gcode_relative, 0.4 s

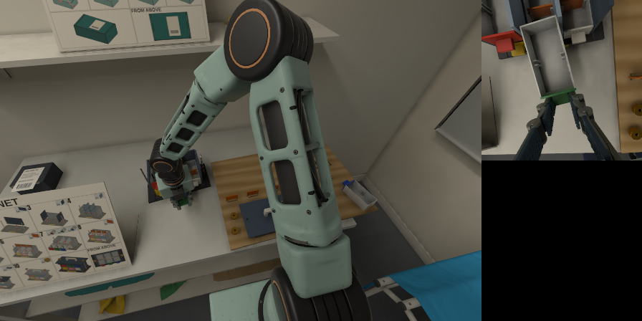R 421 236 98, 14 4 -99, 20 -98 -1, 26. Base. Head -12 47. Camera -2 118 741, 66 -14 -73, -21 -98 0

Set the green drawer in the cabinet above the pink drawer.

G91 G1 X4.2 Y2.4 Z-0.3 A0.0 B0.1 C-0.7 S0.0
